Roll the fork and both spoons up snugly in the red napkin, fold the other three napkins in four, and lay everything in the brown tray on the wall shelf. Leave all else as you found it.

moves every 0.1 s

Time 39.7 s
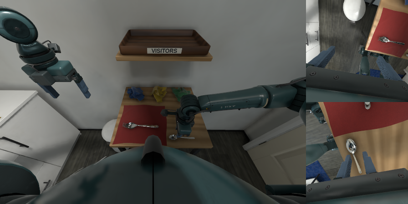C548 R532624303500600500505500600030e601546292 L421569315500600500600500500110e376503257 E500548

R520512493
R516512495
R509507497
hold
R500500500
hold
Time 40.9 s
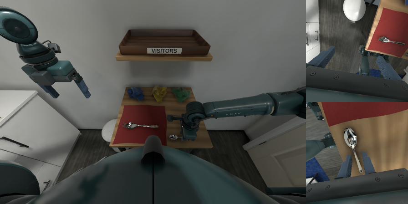C548 R537631301500600500504500600024e606549288 L421569315500600500600500500110e376503257 E500548

R500507499
R500506500
R500505500
hold
hold
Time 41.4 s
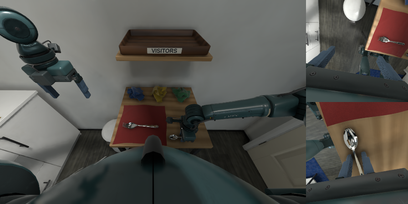C548 R537634301500600500503500600024e605551288 L421569315500600500600500500110e376503257 E500548

hold
R500500500500500500496
hold
R500500500500500500496
hold
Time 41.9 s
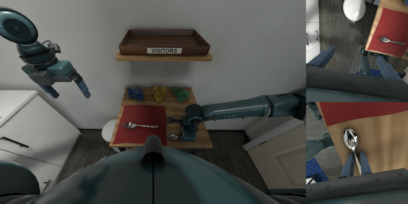C548 R537634301500600500503500600017e605551288 L421569315500600500600500500110e376503257 E500548

R500500500500500500496
hold
R500500500500500500497
hold
R500500500500500500497
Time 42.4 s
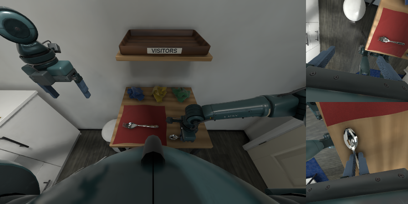C548 R537634301500600500503500600006e605551288 L421569315500600500600500500110e376503257 E500548

hold
R500500500500500500497
hold
hold
R500500500500500500506
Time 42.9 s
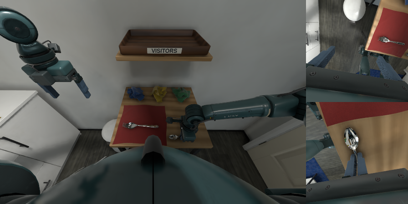C548 R537634301500600500503500600005e605551288 L421569315500600500600500500110e376503257 E500548

hold
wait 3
R499496501
R498493501
R498490501
R498489501
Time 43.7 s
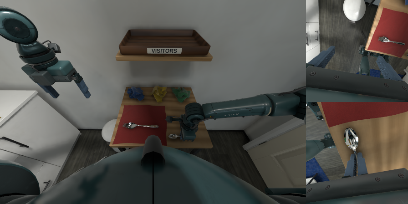C548 R537631301500600500503500600005e605550289 L421569315500600500600500500110e376503257 E500548

R497489502
R495490502
R491491504
R486492506
R478493508e482495515
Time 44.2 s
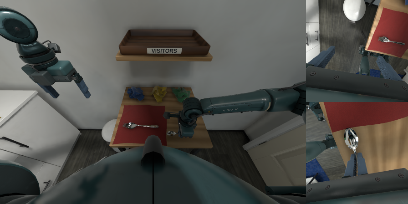C548 R533626303500600500503500600005e602548291 L421569315500600500600500500110e376503257 E500548

R471493510500499501500
R466493511
R463493513
R460494513500499500500
R460495512
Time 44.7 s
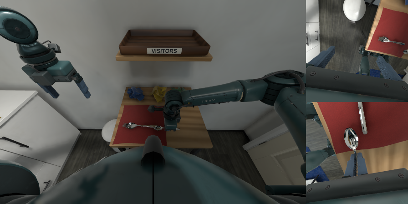C548 R515623309500600500502500600005e586548301 L421569315500600500600500500110e376503257 E500548

R463496511
R465497510
R468499508
R469501507
R470502507
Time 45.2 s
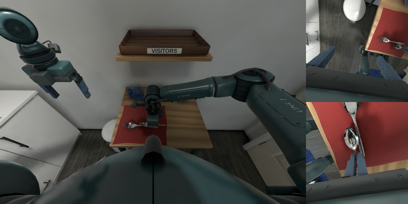C548 R497622315500600500502500600005e569549306 L421569315500600500600500500110e376503257 E500548

R471502507
R473502506
R475503505
R480504503
R485504502
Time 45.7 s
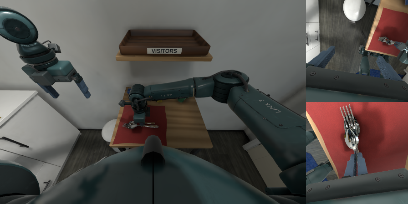C548 R483623318500600500502500600005e555552307 L421569315500600500600500500110e376503257 E500548

R491505501
R495507501
R497508500
R498507500
R499504500
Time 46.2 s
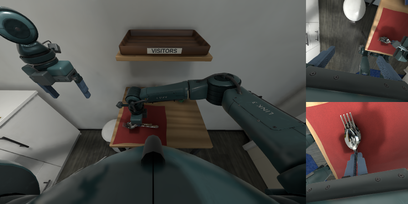C548 R480627318500600500501500600005e552554307 L421569315500600500600500500110e376503257 E500548

hold
hold
R500502500
R500504500
R500505500
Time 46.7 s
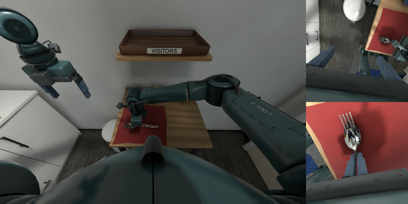C548 R480628318500600500501500600005e552554307 L421569315500600500600500500110e376503257 E500548

R500505500
R500504500
R500503500
R500503500
hold
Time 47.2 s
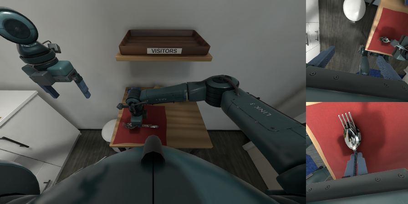C548 R480629318500600500501500600005e551555306 L421569315500600500600500500110e376503257 E500548

hold
R500503500500500500510
R500503500500500500504
R501503500500500500509
R500500499
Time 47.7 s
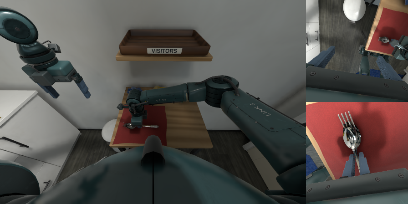C548 R480630318500600500501500600015e552556306 L421569315500600500600500500110e376503257 E500548

hold
hold
R500500500500500500508
hold
hold
hold
